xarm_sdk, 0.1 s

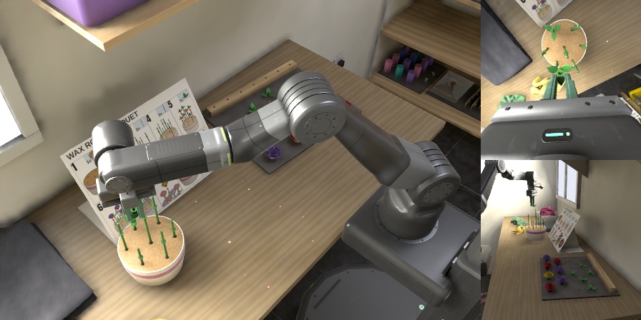R 470 547 1106, 0 0 -100, -48 -88 0, 15. Base. Camera -121 824 1988, 45 -47 -76, -72 -69 0
arm.set_servo_cartesian([469.6, 546.6, 1105.9, 179.8, -0.2, -28.6])
arm.set_gripper_position(117)
base.move(0.0, 0.0, 0.0)

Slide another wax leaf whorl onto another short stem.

arm.set_servo_cartesian([464.4, 562.7, 1073.9, 180.0, 0.0, -28.6])
arm.set_gripper_position(101)
base.move(0.1, 0.0, 0.0)
